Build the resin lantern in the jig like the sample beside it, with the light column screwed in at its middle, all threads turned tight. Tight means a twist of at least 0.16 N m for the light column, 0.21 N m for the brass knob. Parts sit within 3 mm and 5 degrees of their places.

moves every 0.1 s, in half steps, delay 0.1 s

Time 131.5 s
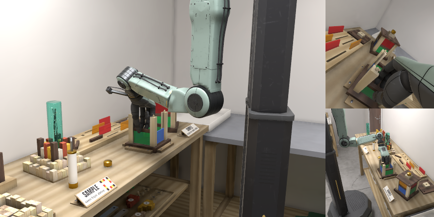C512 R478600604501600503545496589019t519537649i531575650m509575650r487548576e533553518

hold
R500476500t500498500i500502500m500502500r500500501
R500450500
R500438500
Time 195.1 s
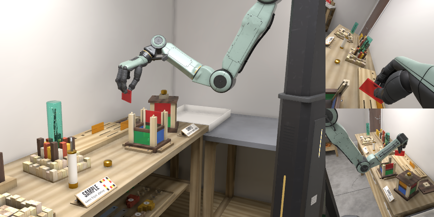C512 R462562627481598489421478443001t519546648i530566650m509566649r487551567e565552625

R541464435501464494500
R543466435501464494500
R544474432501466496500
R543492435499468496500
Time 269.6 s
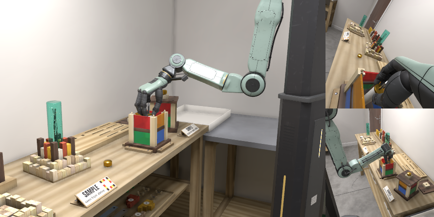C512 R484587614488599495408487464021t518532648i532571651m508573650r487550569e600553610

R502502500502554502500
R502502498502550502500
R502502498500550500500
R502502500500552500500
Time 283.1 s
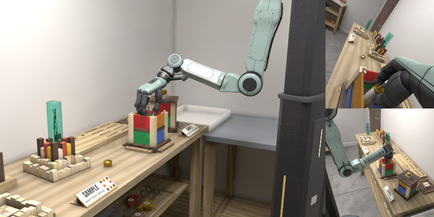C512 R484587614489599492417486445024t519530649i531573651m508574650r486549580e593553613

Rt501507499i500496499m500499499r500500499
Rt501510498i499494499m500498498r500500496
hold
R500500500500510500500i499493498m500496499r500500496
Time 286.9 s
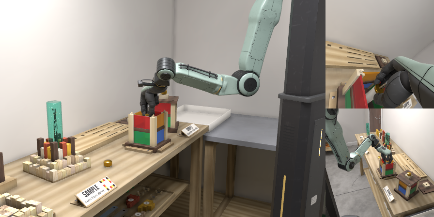C512 R484588615496599513468486594019t515534648i531571650m509573650r486551567e583551602

R502500502500506500500t513528491
R502498502500506500500
R502498502500506500500
R502498502500506500500t514529491m498486494
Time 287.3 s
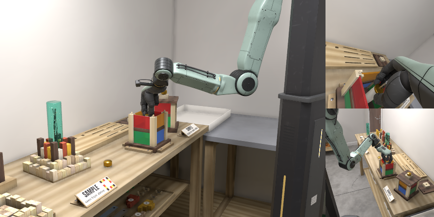C512 R484588615496599513471486595019t515534648i531571650m509573649r486551567e581551602

hold
Rt515529490
hold
hold
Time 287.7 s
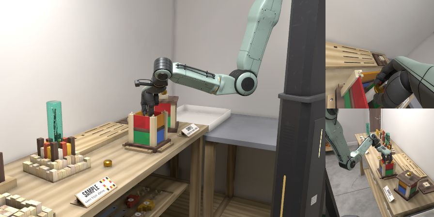C512 R485588615497599513472486595018t516534648i531572650m507572649r486551567e581551602

hold
Rt513525492m500490495
Rt506512498i498493498m500495498
Rt500499500i500501500m499500500
Rm500501500
R500500500i500501500
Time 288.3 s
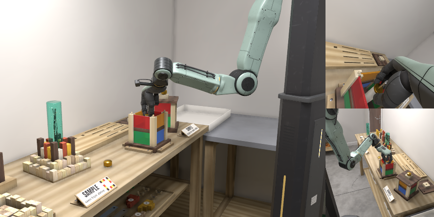C512 R485588615496599513473486595022t515532648i531573651m507572650r486551567e581551602

Rt501500500m500501500
Rt501499500i500502500m500502500
Rt502496500i500507500m500507500r500499502
Rt503492500i499513499m501511500r500498506
Rt503494500i499509499r500499506
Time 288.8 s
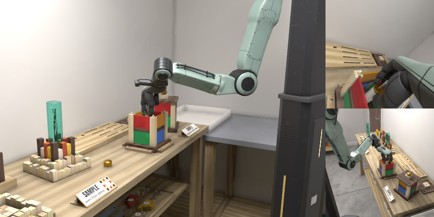C512 R485588615496599514473486595033t517528648i531581650m507580649r486550570e581551602

Rt502498500r500499507
Rt501502500r500499506
Rt501503500r500499505
hold
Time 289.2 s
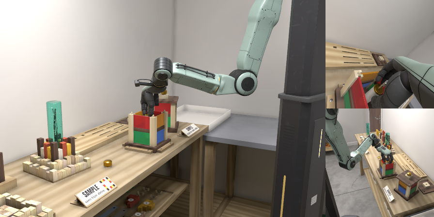C512 R485588615496599513473486595039t519526648i530585650m508585650r486549578e581551602

hold
R500476500r500500501
R500452500
R500438500
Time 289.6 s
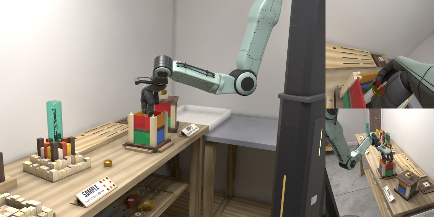C512 R485582615496599513473486595038t519527648i530585650m508585650r486549580e580550602

R500436502
R496442509500498498500
R493452522500494498500
R487474550498490498500
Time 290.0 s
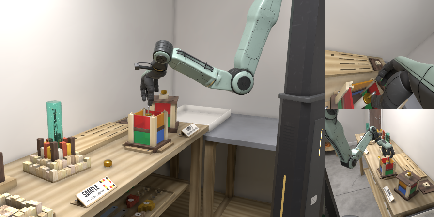C512 R484570617497599513471487595038t519527648i530585650m508585650r486549580e576549601

R482496576498486498500
R480514591498482500500
R477526596498478500500
R477530598498478498500
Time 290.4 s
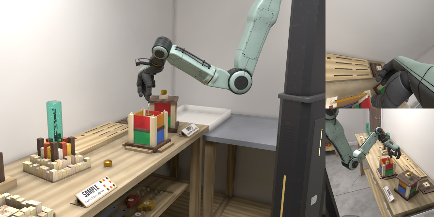C512 R479572636496599510458489590038t519528648i530585650m508585650r486549580e578550608

R475530598498476498500
R475532598498476500500
R475532598496476501500
R475532598496474501500
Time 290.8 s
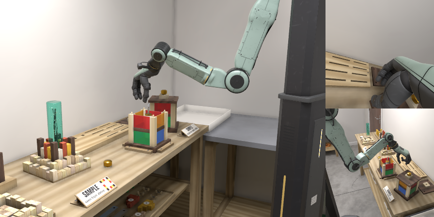C512 R474578658497600506442493581038t519528648i530585650m508585650r486549580e577549615

R475532598498474500500
R475532598498474498500
R475530598498476498500
R475530598498476500500
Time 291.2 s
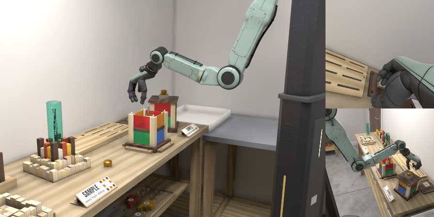C512 R468585680498600503427497568038t519528648i530585650m508585650r486549580e571546625

R475532596498476500500
R476536594498478498500
R479540587500480498500
R483548570500482500500
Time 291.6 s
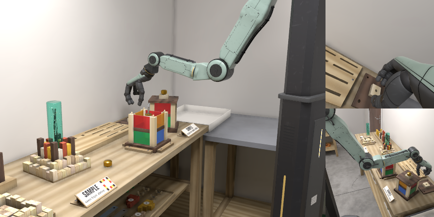C512 R463593700500600501416500554038t519528648i530585650m508585650r486549580e561539638

R485556553500484500500
R490558537500488500500
R495554522500492500500
R499544506500494500500
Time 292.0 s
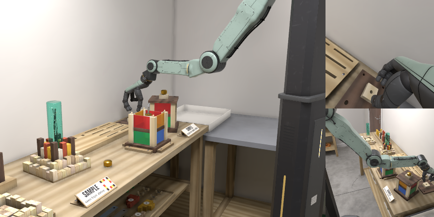C512 R460605709501600500411501546038t519528648i530585650m508585650r486549580e555532647

R500522500
hold
R500500498
hold
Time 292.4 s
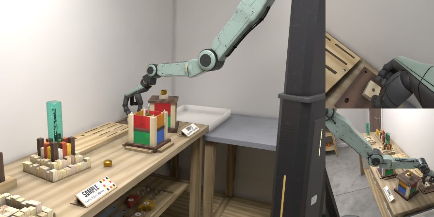C512 R460608709501600500410500544038t519528648i530585650m508585650r486549580e555531648

Rt500496500i500503500m500504500
Rt500493500i500507500m500507500
Rt500491500i500509500m500509500
R500500500
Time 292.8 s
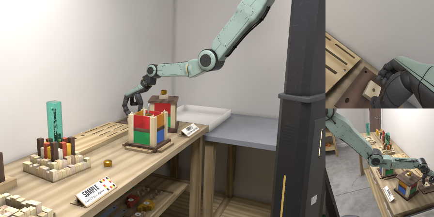C512 R460608709501600500410500545051t519521648i530591650m508591650r486549580e555532648

hold
hold
R500504500
R498512498
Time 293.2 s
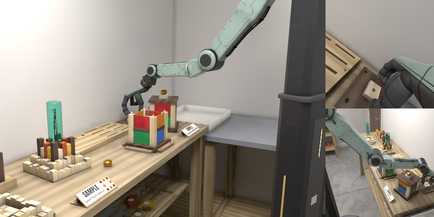C512 R460609709501600500410500545057t519518648i530595650m508594650r486549580e555531648

R497520497
R498522498500500502500
R500520500
R500520500
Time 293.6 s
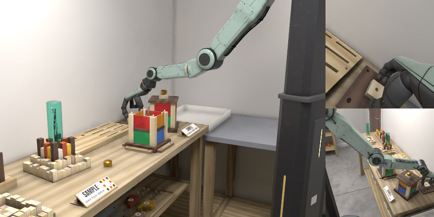C512 R460613709500600500410500545057t519518648i530595650m508594650r486549580e554530649

R500516500
hold
R500502500
hold
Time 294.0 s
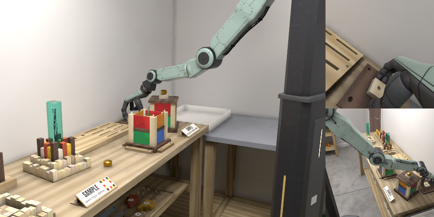C512 R460616709500600500410500545057t519518648i530595650m508594650r486549580e553529649

hold
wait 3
R498498500
hold
hold
